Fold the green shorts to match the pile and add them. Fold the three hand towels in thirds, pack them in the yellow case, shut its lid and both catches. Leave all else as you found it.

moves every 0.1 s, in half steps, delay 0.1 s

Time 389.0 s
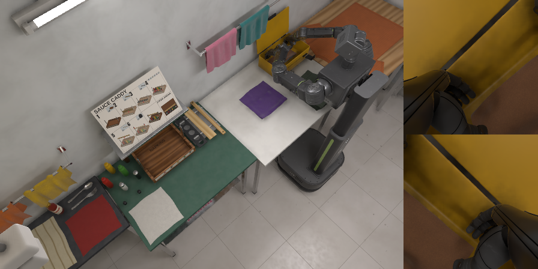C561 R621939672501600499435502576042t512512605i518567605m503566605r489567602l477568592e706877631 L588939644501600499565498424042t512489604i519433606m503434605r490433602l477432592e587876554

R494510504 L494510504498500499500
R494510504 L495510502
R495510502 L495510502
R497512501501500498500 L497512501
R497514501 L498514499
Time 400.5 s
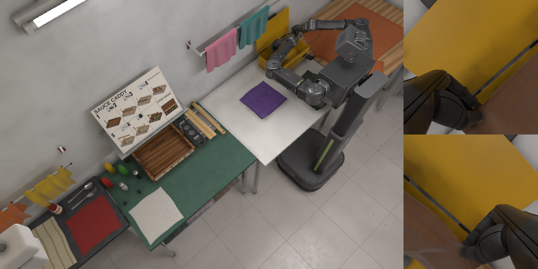C561 R627906666492599510436487575000t511530605i514541605m503541606r489539602l477540592e721865632 L594906638492599510565513425000t513470605i519458605m504457605r490462603l477461592e573855550

R519426473507500505500 L519426473505500504500e493410497
R521424469507500505500 L521424469505500504500e496404494
R523424470505500504500 L523424468505500504500e503398493
R523424468505500504500 L521426468505500504500e510396491
R521428469505498504500 L521428469505500504500e515400489
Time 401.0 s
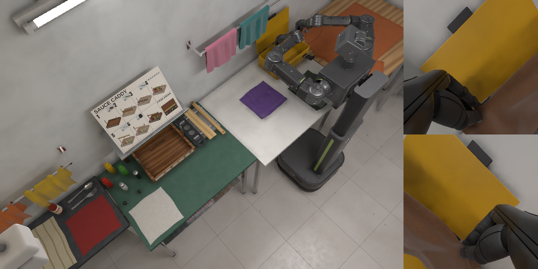C561 R631891661488598514436482575000t511530605i514541605m503541606r489539602l477540592e727859632 L598891633488598514564518425000t513470605i519458605m504457605r490462603l477461592e572835549

R515448478 L515448478503500503500e514426491
R507472488502500501500 L508470486e509462495
R502490494
hold
hold
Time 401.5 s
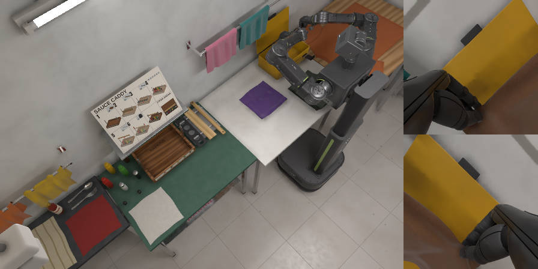C561 R633882658487598516436479574000t511530605i514541605m503541606r489539602l477540592e729857631 L600883630487598516564521426000t513470605i519458605m504457605r490462603l477461592e574826547

hold
hold
hold
hold
hold
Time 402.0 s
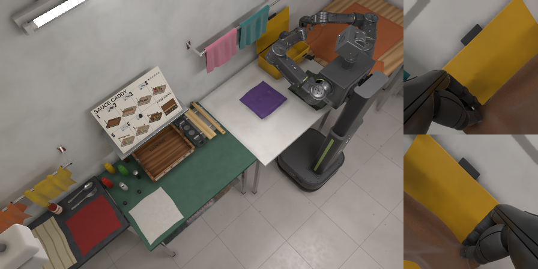C561 R633883658487598516437480574000t511530605i514541605m503541606r489539602l477540592e729857631 L600882630487598516564521426000t513470605i519458605m504457605r490462603l477461592e574826547

hold
hold
hold
hold
hold
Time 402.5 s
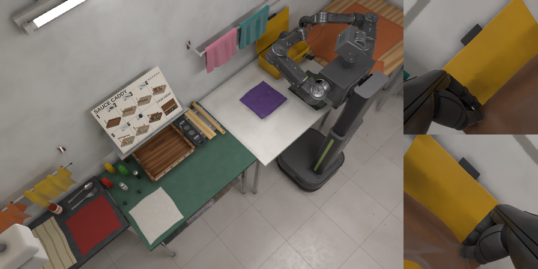C561 R633883658487598516436480575000t511530605i514541605m503541606r489539602l477540592e729857631 L600883630487598516564521426000t513470605i519458605m504457605r490462603l477461592e574826547

hold
hold
hold
hold
hold
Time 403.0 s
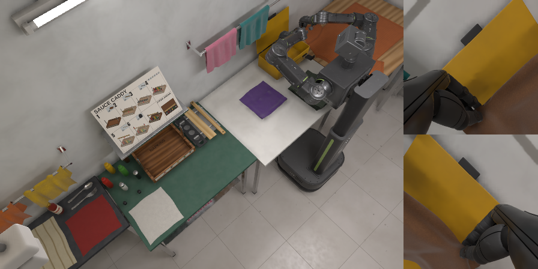C561 R633883658487598516437480575000t511530605i514541605m503541606r489539602l477540592e729857631 L600883630487598516564521426000t513470605i519458605m504457605r490462603l477461592e574826547

hold
hold
hold
hold
hold
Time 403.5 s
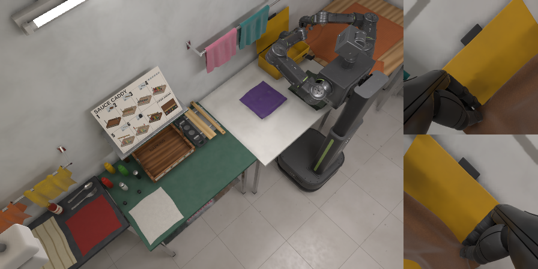C561 R633883658487598516437480575000t511530605i514541605m503541606r489539602l477540592e729857631 L600883630487598516564521426000t513470605i519458605m504457605r490462603l477461592e574826547

hold
hold
hold
hold
hold
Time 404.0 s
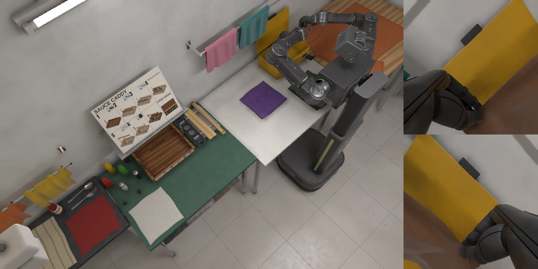C561 R633883658487598516437480575000t511530605i514541605m503541606r489539602l477540592e729857631 L600883630487598516564521426000t513470605i519458605m504457605r490462603l477461592e574826547

hold
hold
hold
hold
hold
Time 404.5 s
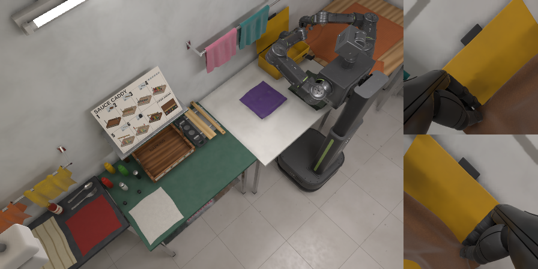C561 R633883658487598516436480575000t511530605i514541605m503541606r489539602l477540592e729857631 L600883630487598516564521426000t513470605i519458605m504457605r490462603l477461592e574826547

hold
hold
hold
hold
hold
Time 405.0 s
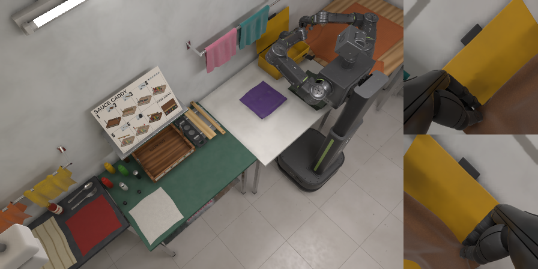C561 R633883658487598516437480575000t511530605i514541605m503541606r489539602l477540592e729857631 L600883630487598516564521426000t513470605i519458605m504457605r490462603l477461592e574826547

hold
hold
hold
hold
hold
